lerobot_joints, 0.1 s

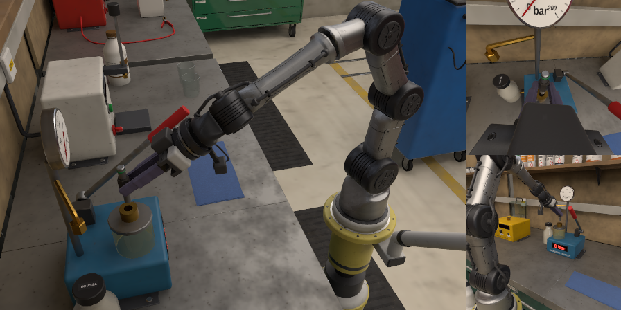R joints -13 -6 28 91 -51 26 63, 531 41 263, 77 -16 -62, -20 -98 1, 21. Camera 489 659 781, -19 -77 -61, -97 24 0
{"j1.pos": -13.0, "j2.pos": -5.7, "j3.pos": 28.4, "j4.pos": 91.3, "j5.pos": -50.6, "j6.pos": 25.5, "j7.pos": 63.3, "grip.pos": 26}

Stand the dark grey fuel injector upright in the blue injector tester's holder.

{"j1.pos": -13.1, "j2.pos": -5.7, "j3.pos": 29.0, "j4.pos": 91.1, "j5.pos": -51.5, "j6.pos": 25.4, "j7.pos": 64.5, "grip.pos": 0}
